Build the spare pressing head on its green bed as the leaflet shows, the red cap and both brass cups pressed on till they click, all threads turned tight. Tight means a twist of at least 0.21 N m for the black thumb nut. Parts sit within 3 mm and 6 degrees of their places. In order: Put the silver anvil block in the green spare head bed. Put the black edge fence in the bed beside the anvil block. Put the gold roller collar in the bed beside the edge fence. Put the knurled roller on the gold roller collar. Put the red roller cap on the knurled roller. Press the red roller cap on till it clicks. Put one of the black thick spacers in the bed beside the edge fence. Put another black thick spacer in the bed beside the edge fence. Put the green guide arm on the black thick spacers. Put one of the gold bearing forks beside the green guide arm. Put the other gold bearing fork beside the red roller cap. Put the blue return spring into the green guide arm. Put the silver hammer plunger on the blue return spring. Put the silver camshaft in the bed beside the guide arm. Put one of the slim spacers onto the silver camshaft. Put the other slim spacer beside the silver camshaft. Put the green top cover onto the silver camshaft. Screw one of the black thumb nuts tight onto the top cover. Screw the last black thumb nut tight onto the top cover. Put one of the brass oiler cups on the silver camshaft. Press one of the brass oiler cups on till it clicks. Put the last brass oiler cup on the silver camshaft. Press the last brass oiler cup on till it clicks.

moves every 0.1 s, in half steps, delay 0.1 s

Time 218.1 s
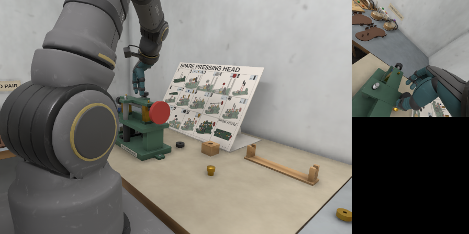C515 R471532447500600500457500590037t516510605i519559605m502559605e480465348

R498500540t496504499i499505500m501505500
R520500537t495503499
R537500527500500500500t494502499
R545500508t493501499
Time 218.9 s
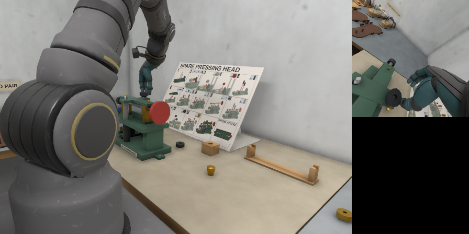C515 R477532451500600500457500590037t509515604i518565605m503565605e483468352

R484498470t504498501
R473500479t506498501
R466500490t507500500
R463500504t508502500
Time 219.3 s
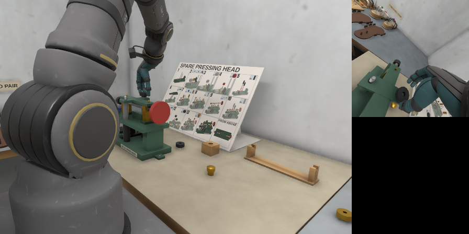C515 R474532447500600500457500590043t507509604i518565605m503565605e482465349

R466500518t509506500
R478498534t507510500
R497500541t503512500
R518500538t499511500
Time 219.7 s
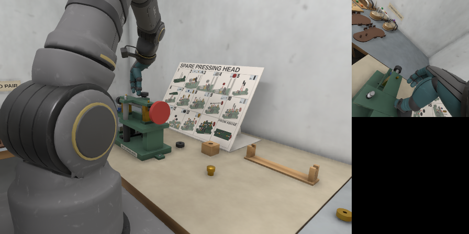C515 R469532450500600500457500590043t519509605i518565605m503565605e480466351

R534500526t496508499
R541498506t494504499
R539498488t495500500
R529498471t496495501
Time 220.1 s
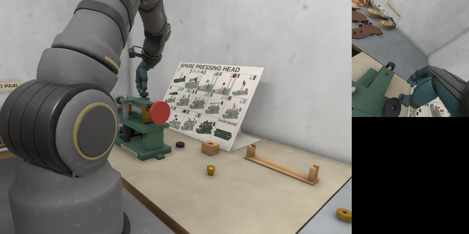C515 R474532454500600500457500590032t516521604i518565605m503565605e482469355

R514500464t497494501
R497502464t499491501
R483500468t501490501
R471500478t503491501
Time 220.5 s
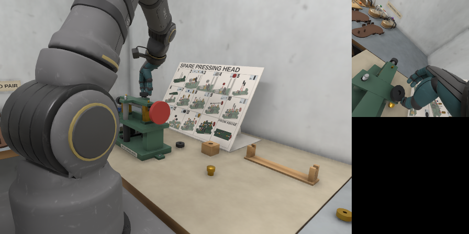C515 R477532449500600500457500590036t508517604i518565605m503565605e483467351

R465498488t506495500
R463498504t507499500
R466500518t508504500
R477500532t507508500
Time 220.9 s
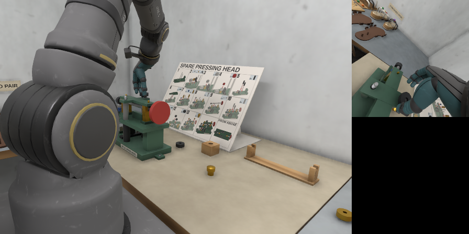C515 R471532447500600500457500590049t511503604i518565605m503565605e481465349

R493500539t503511500
R515498537t499513500
R535498528t496511500
R546500510t493508500
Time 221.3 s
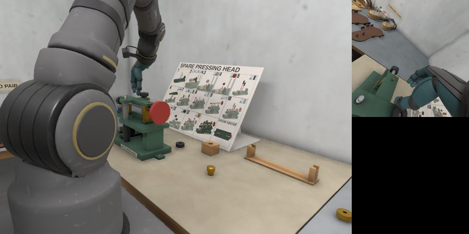C515 R471532454500600500457500590036t520516604i518565605m503565605e482469355

R545502490t492503500
R530500473t493499500
R515500463t494495500
R497500464t497492501
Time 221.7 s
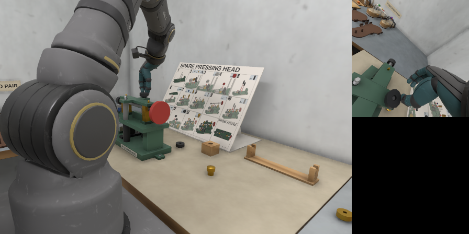C515 R476532452500600500457500590029t512523603i518565605m503565605e483469353

R483500468t499490501
R472500477t503490501
R467500487t506493501
R463500504t509497501
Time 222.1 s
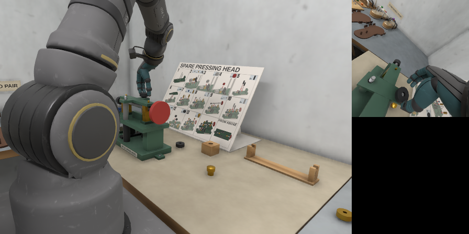C515 R474532447500600500457500590042t504510604i518565605m503565605e482466349

R465500519t510502501
R477500532t509508501
R493500539t506513500
R515498537t501514500
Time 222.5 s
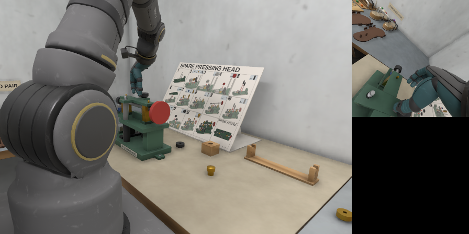C515 R469532450500600500457500590049t518504605i518565605m503565605e481466351

R534498529t496512499
R545500508t494508499
R545500490t492504499
R530500473t493499500
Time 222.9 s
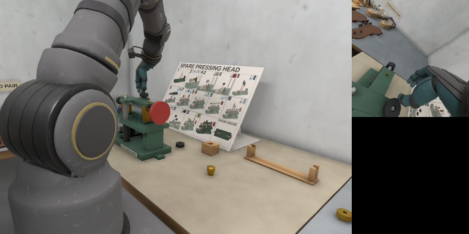C515 R474532454500600500457500590032t517520604i518565605m503565605e483469355

R514500464t495496501
R497500460t497493501
R483500464t500493501
R472498472t503492501
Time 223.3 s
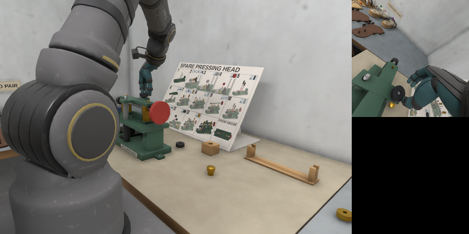C515 R476532448500600500457500590033t507519603i518565605m503565605e483467350

R461498486t506494501
R458498504t508497501
R462500522t509501501
R476500538t507505500
